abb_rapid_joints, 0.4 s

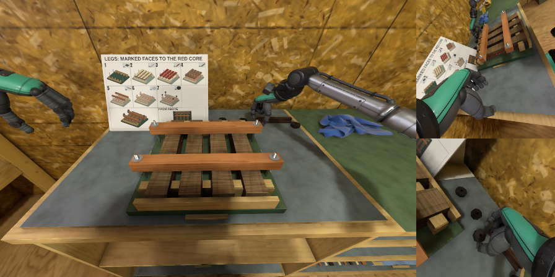R joints 100 42 -79 70 83 -60 4, 701 -214 435, 0 1 -100, 91 40 0, 29, tips 15 16 124, 15 76 125, 6 44 74, -10 40 66, -21 39 60. L joints 72 75 -26 90 111 -99 -44, 474 390 558, 0 0 -100, -44 90 0, 55, tips 15 -12 124, 21 -82 126, 4 -81 125, -13 -82 122, -28 -84 109. Torso joints 168. Base. Head 0 26. Camera 191 0 741, 78 0 -63, 0 -100 0
T_ROB_R: MoveAbsJ [99.9,42.3,-79.5,70.3,82.9,-60.2,4.3], vmax, fine, tool0;
T_ROB_R: g_MoveTo 28.8;
T_ROB_R: Set_thumb [14.8,16.1,124.5];
T_ROB_R: Set_index [15.4,76.4,125.3];
T_ROB_R: Set_middle [6.3,43.5,73.9];
T_ROB_R: Set_ring [-9.6,40.1,66.3];
T_ROB_R: Set_little [-21.5,39.1,59.9];
T_ROB_L: MoveAbsJ [72.3,74.7,-26.2,89.8,111.0,-99.4,-44.3], vmax, fine, tool0;
T_ROB_L: g_MoveTo 54.8;
T_ROB_L: Set_thumb [15.1,-11.8,124.2];
T_ROB_L: Set_index [21.4,-81.8,125.6];
T_ROB_L: Set_middle [3.9,-81.5,125.3];
T_ROB_L: Set_ring [-12.7,-82.0,122.0];
T_ROB_L: Set_little [-27.9,-83.8,109.1];
Set_torso [168.2];
Set_base [0.0,0.0,0.0];
Set_head [0.0,25.9];

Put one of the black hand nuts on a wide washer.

T_ROB_R: MoveAbsJ [98.5,42.9,-81.8,71.1,82.1,-56.7,5.5], vmax, fine, tool0;
T_ROB_R: g_MoveTo 28.5;
T_ROB_R: Set_thumb [14.7,16.2,124.5];
T_ROB_R: Set_middle [5.6,43.5,74.0];
T_ROB_R: Set_little [-21.3,39.1,60.2];
T_ROB_L: MoveAbsJ [72.2,74.8,-26.3,89.8,111.1,-99.3,-44.4], vmax, fine, tool0;
T_ROB_L: g_MoveTo 54.5;
T_ROB_L: Set_thumb [15.1,-12.1,124.2];
T_ROB_L: Set_index [21.4,-82.0,125.6];
T_ROB_L: Set_middle [3.8,-82.2,125.1];
T_ROB_L: Set_ring [-12.8,-82.5,122.0];
T_ROB_L: Set_little [-27.8,-84.0,109.1];
